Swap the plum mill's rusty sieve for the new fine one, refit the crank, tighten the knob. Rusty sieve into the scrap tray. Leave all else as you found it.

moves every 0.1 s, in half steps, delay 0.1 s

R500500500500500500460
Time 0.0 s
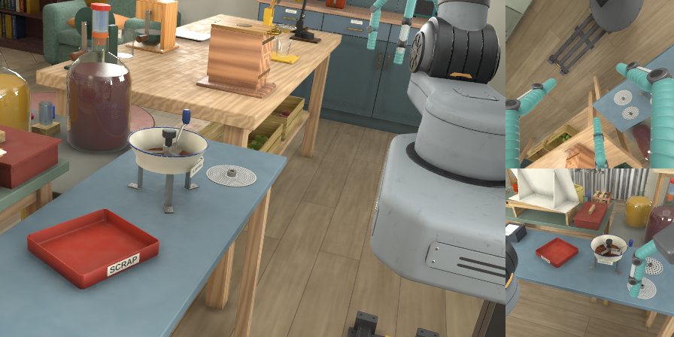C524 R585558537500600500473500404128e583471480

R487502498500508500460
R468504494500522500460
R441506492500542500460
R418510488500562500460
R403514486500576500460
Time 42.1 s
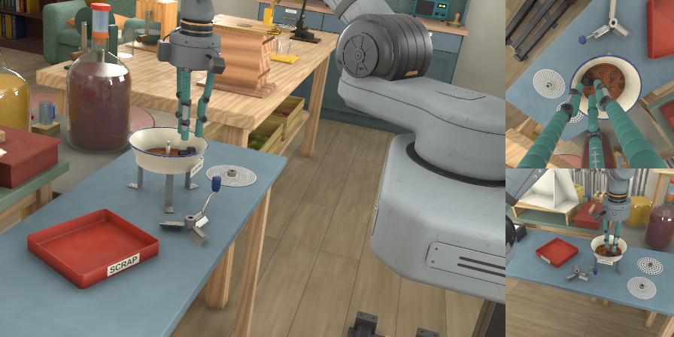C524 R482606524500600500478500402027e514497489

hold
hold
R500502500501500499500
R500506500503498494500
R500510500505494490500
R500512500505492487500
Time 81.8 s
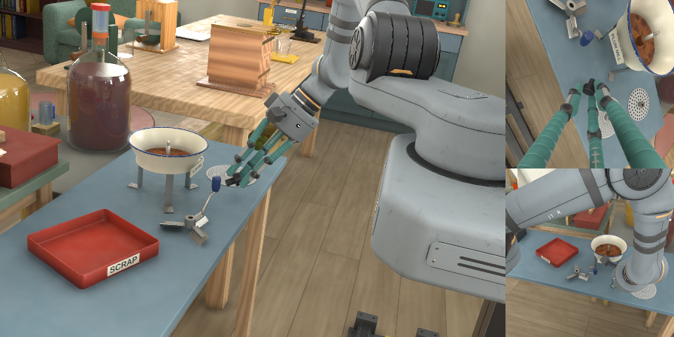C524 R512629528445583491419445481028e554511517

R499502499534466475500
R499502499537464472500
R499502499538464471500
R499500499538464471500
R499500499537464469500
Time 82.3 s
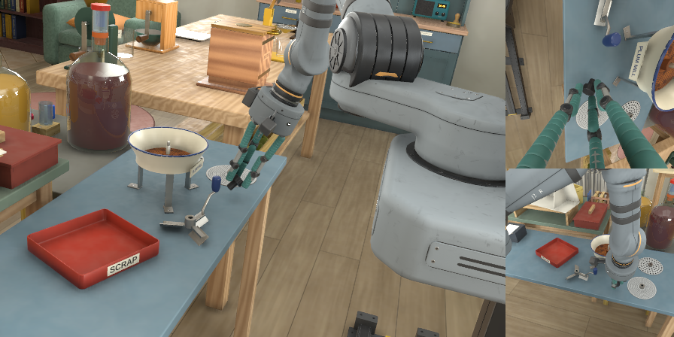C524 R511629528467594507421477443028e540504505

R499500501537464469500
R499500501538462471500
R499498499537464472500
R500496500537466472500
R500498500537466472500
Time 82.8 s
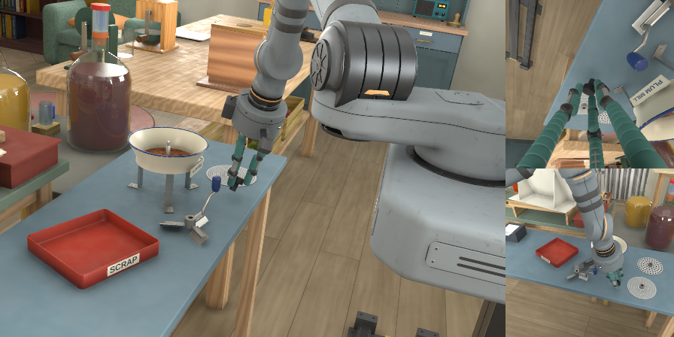C524 R511629527486594530445518418028e528506480

R499498501537466472500
R499496501538464471500
R497496503538464471500
R497510503528476480500
R499526501
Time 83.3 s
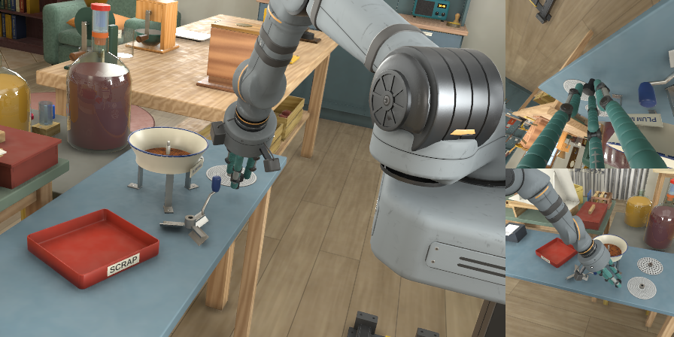C524 R510629527495582557483555418028e528520453

R500526503504498499500
hold
R499500499
hold
hold
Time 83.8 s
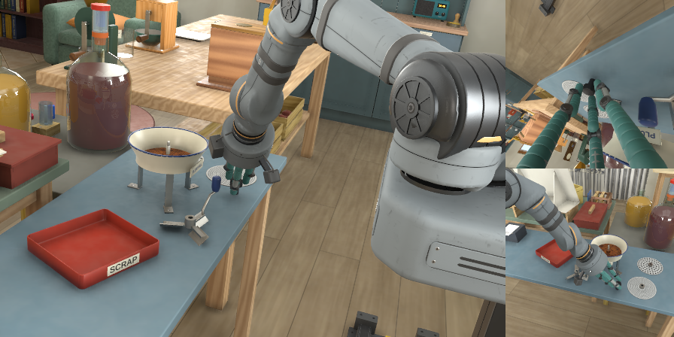C524 R510633528495580559485558420028e530527450

hold
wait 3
R500502500
R500504500
R500506500
R500506500
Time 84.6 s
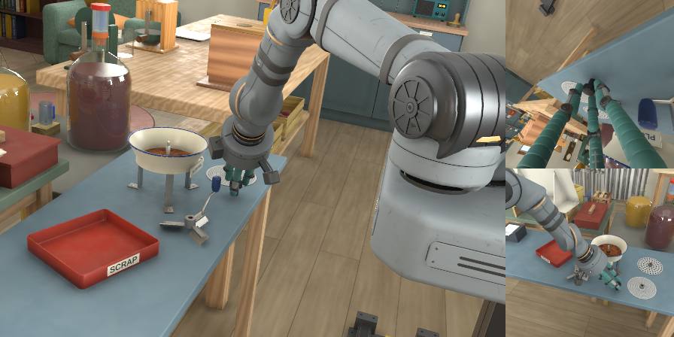C524 R510633528495580559485558420028e529528450

R500506500
R500506500
R500508500
R500500500
hold
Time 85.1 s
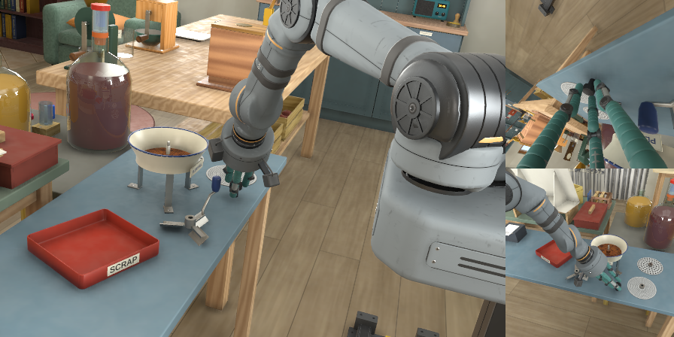C524 R510634528495580560485558420028e530529450

hold
hold
hold
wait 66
R500500500500500500511
hold
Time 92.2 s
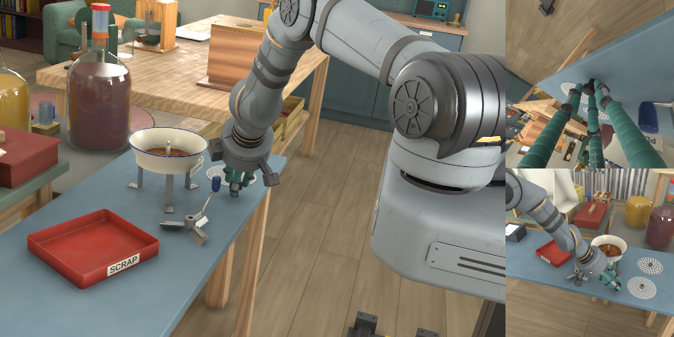C524 R510634528495580559485558420028e529529450

hold
hold
hold
R500490494
R501476489
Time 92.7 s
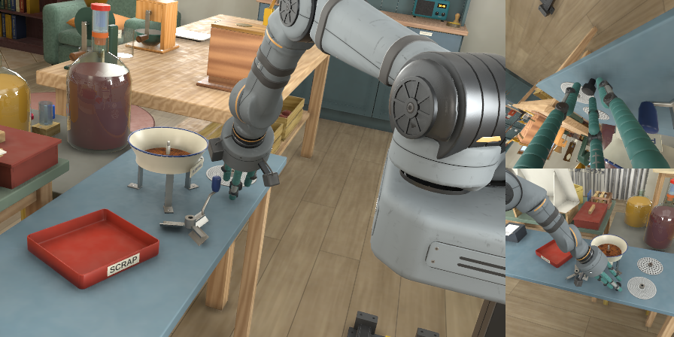C524 R510634528495580559485558420039e529529450

R502464485
R502460482499500499495
R501454486498502504500
R499444490497504511500
R493436493492508524500
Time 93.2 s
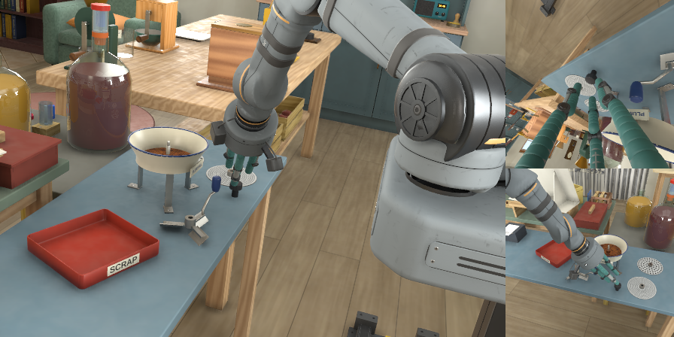C524 R510623524494580559483557420034e531519447

R483436494486512535500
R475440493477516540500
R468442494468518542500
R460450498466518537500
R460462498466518528500
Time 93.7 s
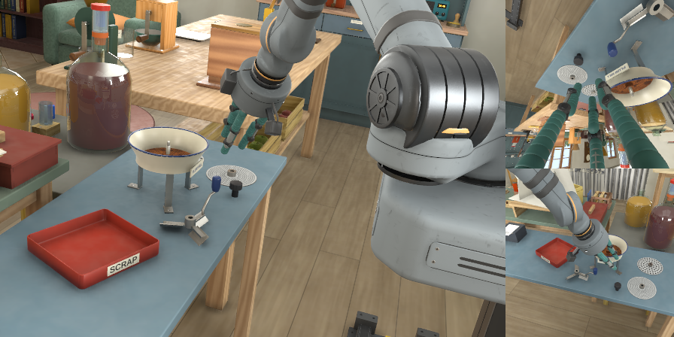C524 R504606522473585546456532416034e536502448

R462470497465516521500e479452560
R462476497464514514500
R460480498463514507500e476470563
R458484498463514501500e476480551
R452488498465516491500e465494548
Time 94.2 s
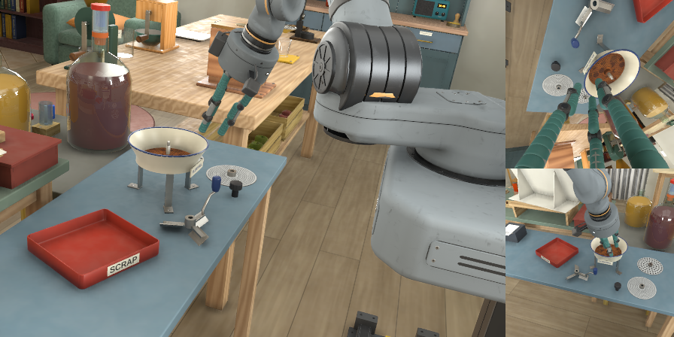C524 R493599521467592523441499419034e529488464

R448492499467518481500
R445502502471522475500
R445514505479522471500
R447528505487520471500
R455542504494518476500
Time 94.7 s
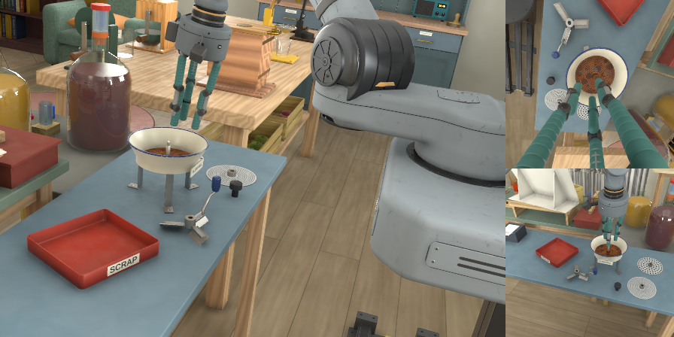C524 R479599522489599502426493433034e515494476

R467554503498512483500
R482560501500506492500
R492558500
R497548500
R500534500
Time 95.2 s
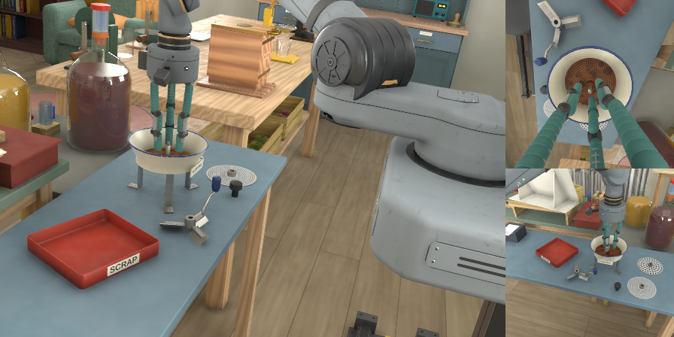C524 R473614522501600500421501439034e503509482

R500522500
R499512501
hold
R500500500
hold
hold
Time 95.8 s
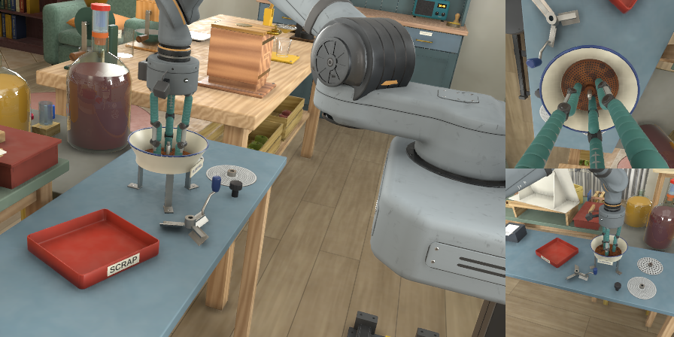C524 R473618522500600500421500439034e503512483

R500502500
R500506500
R500510500
R500500500
hold
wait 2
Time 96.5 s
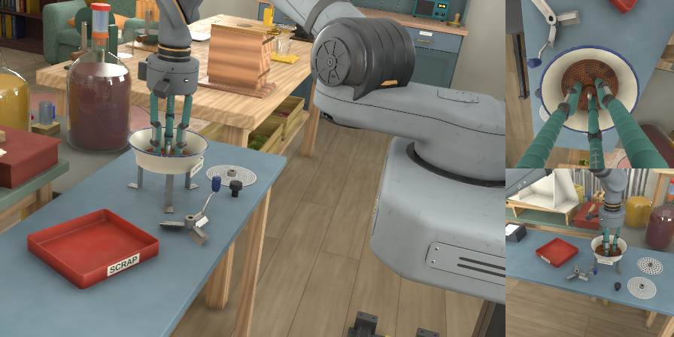C524 R473618522500600500421500439034e503512483

hold
hold
R500500500500500500466
R501500501
hold
hold
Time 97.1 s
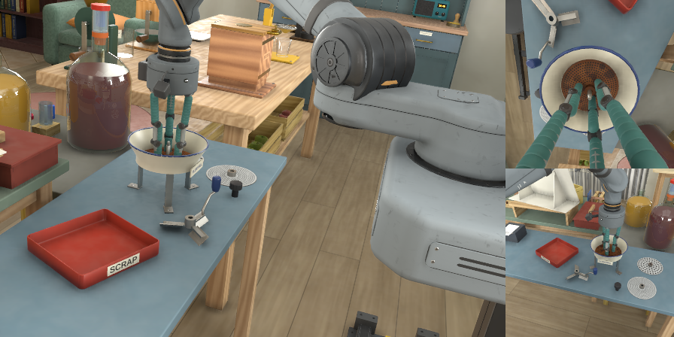C524 R473618522500600500421500439027e503512483

hold
hold
hold
hold
hold
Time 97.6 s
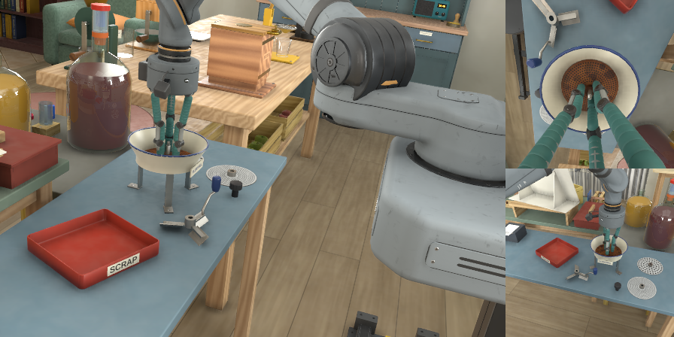C524 R473618522500600500421500439020e503512483

hold
R500484500
R500466500
R500454500
R500452500
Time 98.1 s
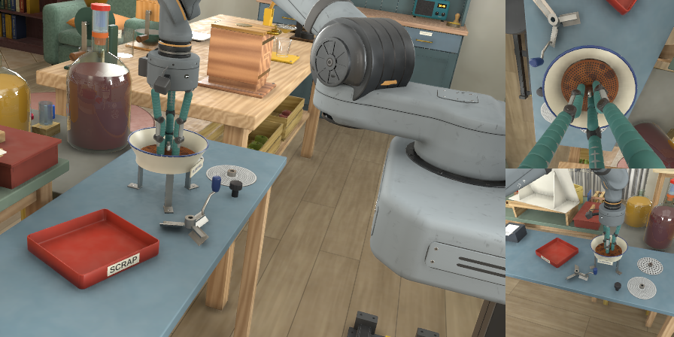C524 R473615522500600500421500439019e503510482

R500450500
R499446496
R494452481
R489464464
R480478437
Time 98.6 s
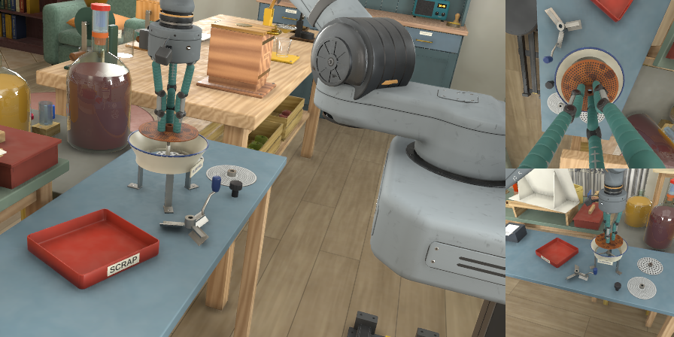C524 R472601521500600500421500439019e506502479

R474490415499500499500
R471502402
R471514402
R471522402
R469526404
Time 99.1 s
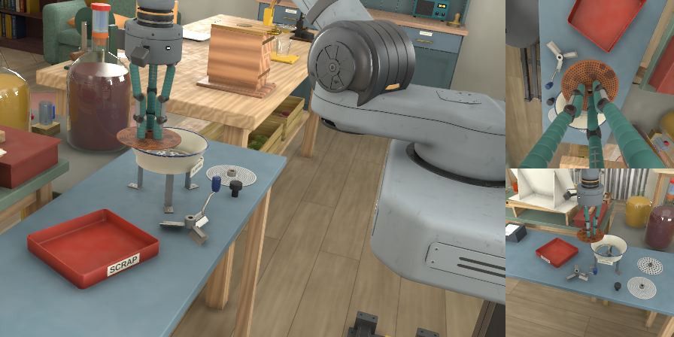C524 R465600499500600500421500439019e501496463

R472532407
R473538408
R473544411
R474552415
R478560425
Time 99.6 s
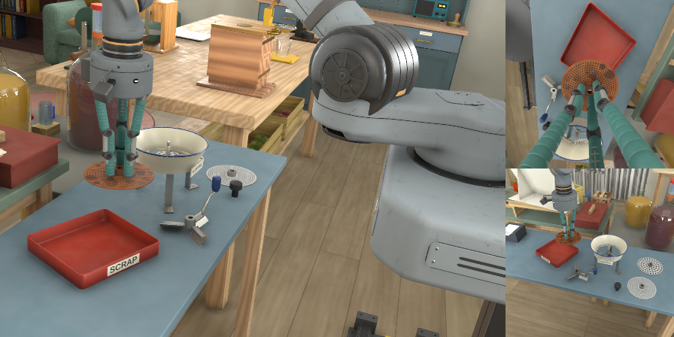C524 R457610473501600500421501439019e494498448

R482566438
R488560460
R494546481
R497524494
R500506500
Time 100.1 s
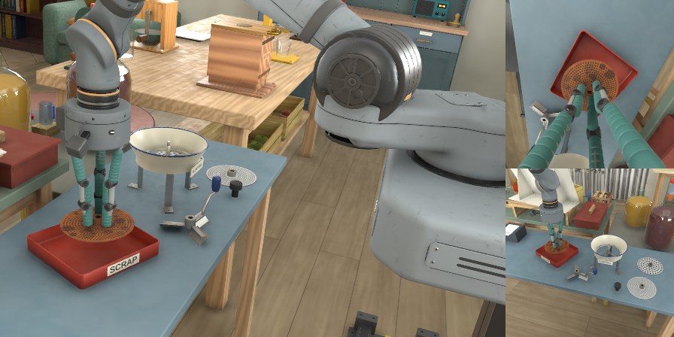C524 R453626459501600500421501439019e486507441

hold
hold
hold
R496516498
R493534495
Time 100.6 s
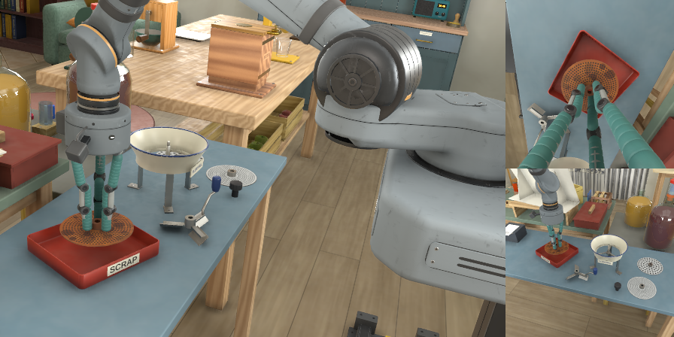C524 R453627459500600500421500439019e486507442

R494544497
R497542500
R500532500
R500520500
R500508500
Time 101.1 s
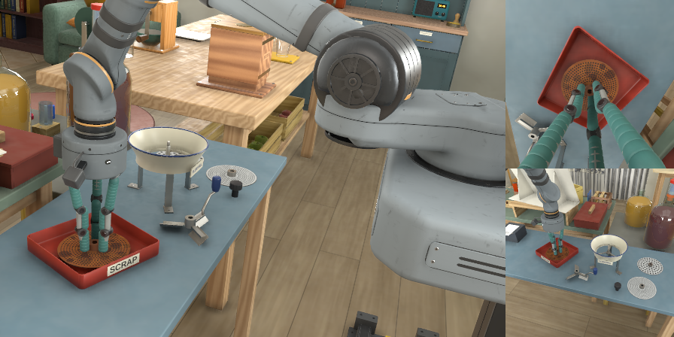C524 R452638459501600500421500439019e482515443

R500502500
hold
hold
R500500500500500500511
hold
hold
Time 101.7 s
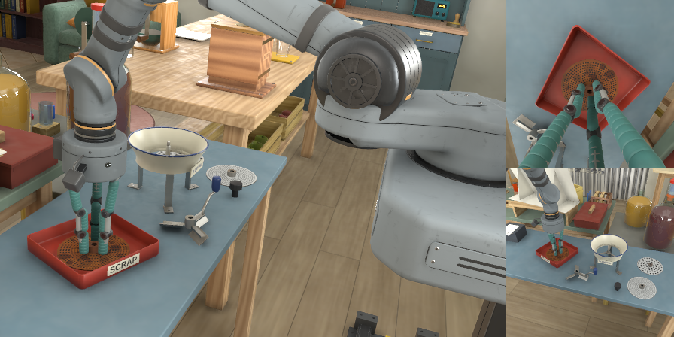C524 R452638459500600500421500439022e482516443

hold
hold
hold
R500488500
R500468500
R501444501
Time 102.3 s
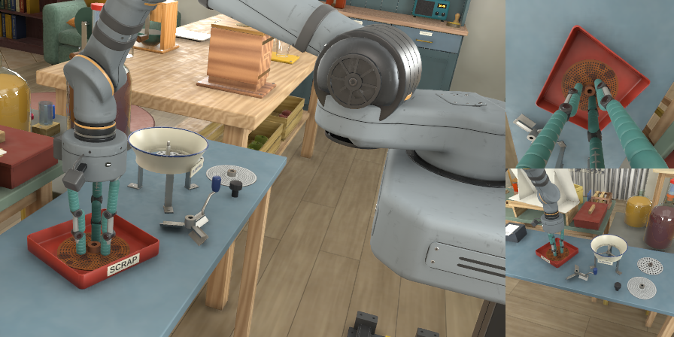C524 R452637459500600500421500439030e482515443

R503424503
R509416516
R521418535
R533426560499500499506
R540438577e544466536
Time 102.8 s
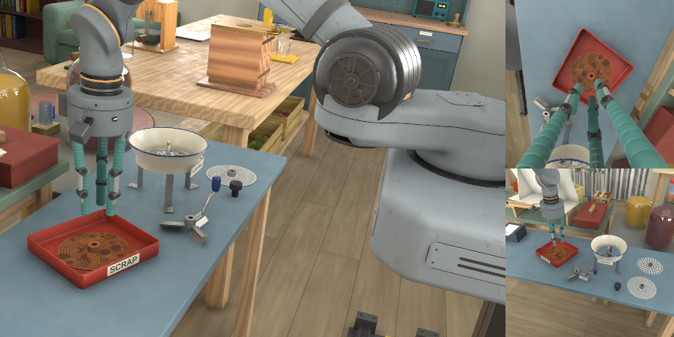C524 R454618462500600500421500439030e490501442

R546448586
R548456589
R551464594
R552472596
R552476596
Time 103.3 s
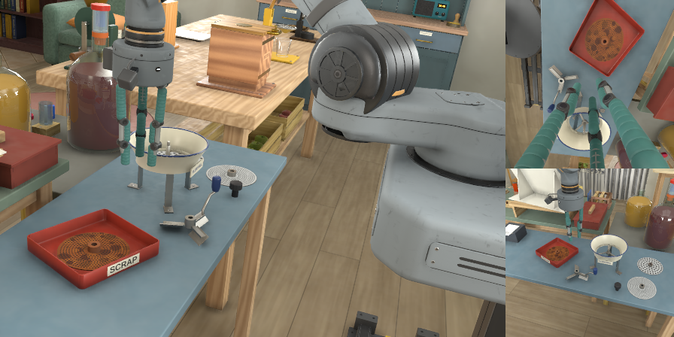C524 R466604485500600500421500439036e501493454

R552482596
R551486597
R552492596
R554498597
R554504597
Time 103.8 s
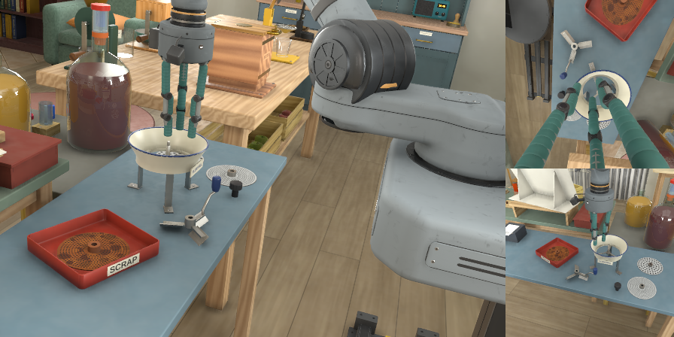C524 R481599511500600499421500439036e510493471

R552508599
R551516597
R551526594
R550536590
R544550584
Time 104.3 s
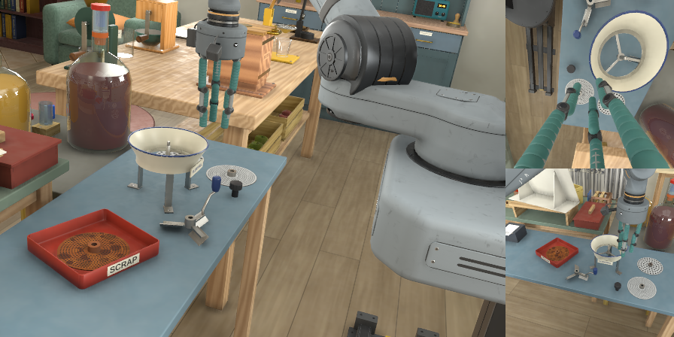C524 R496602537501600499421500439036e519502491

R540566577
R531582561
R519594539
R508588520
R501570507
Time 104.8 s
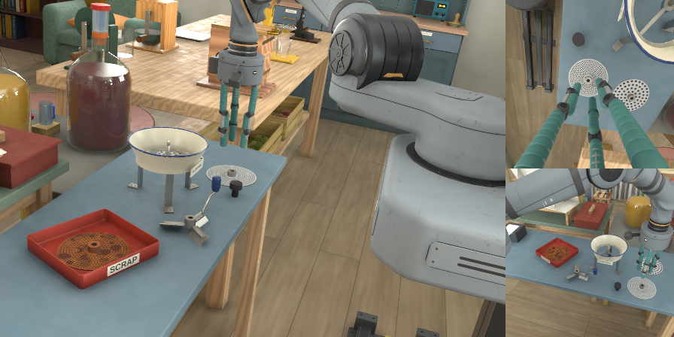C524 R506622555501600499421500439036e524520508

R499544501
hold
R497502500
R499500499
hold
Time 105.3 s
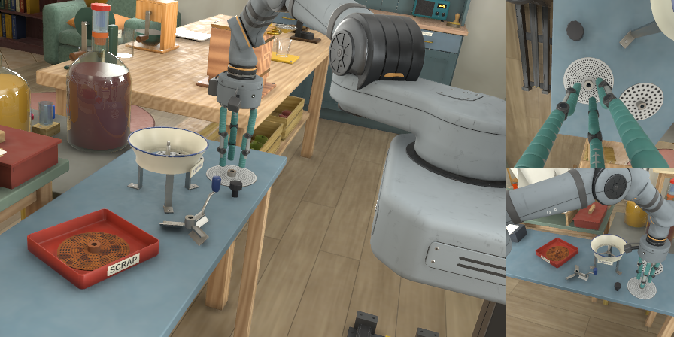C524 R506632556500600500421500439036e524527510

hold
R501518499
R503534497
R503534497
R500522500
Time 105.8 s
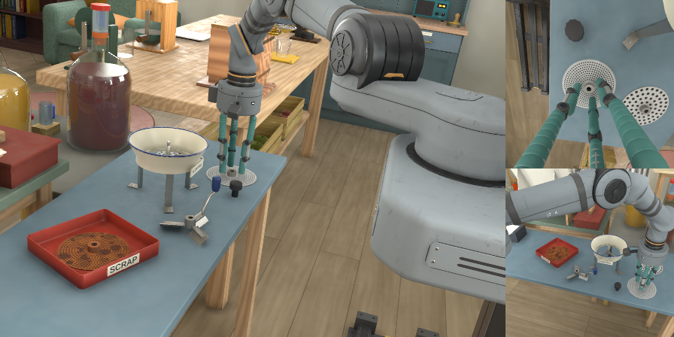C524 R507637556500600499421500439036e524530510

R501512501
hold
R500500500
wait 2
R500504500
R500508500
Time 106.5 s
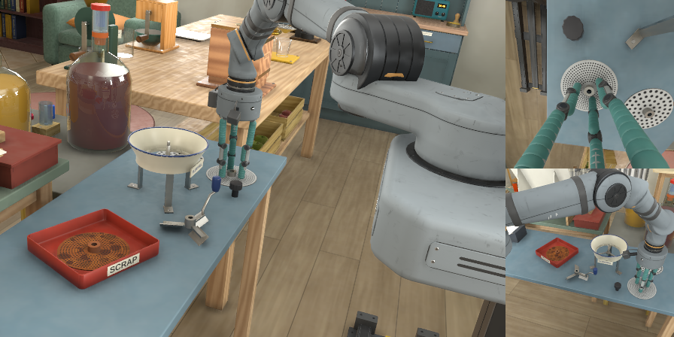C524 R507639556500600500421500439036e524532510

R500500500
hold
hold
hold
hold
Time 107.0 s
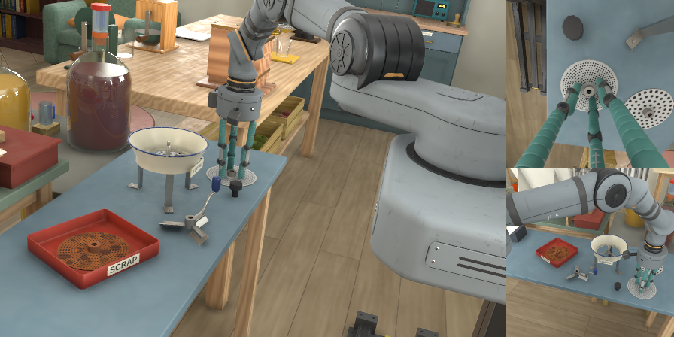C524 R507639556500600500421500439036e524532511

hold
R500500500500500500464
hold
hold
hold
hold
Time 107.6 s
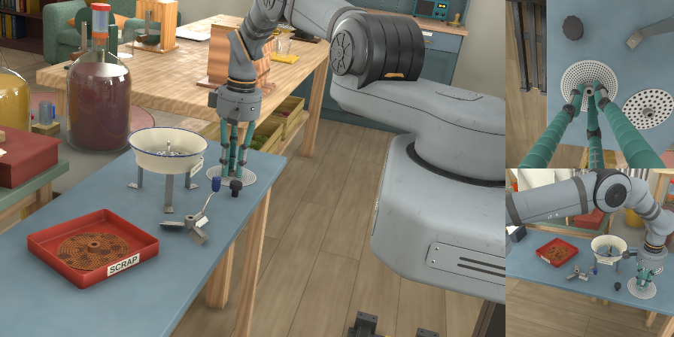C524 R507639556500600500421500439022e524532510

hold
hold
hold
hold
hold
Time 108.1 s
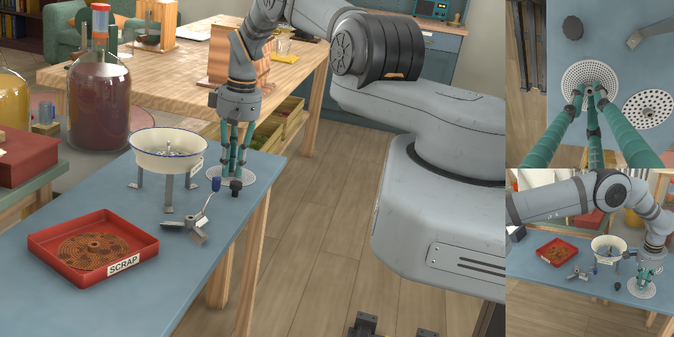C524 R507639556500600500421500439019e524532510

R500480500
R500456500
R500428500
R501410499
R496400496
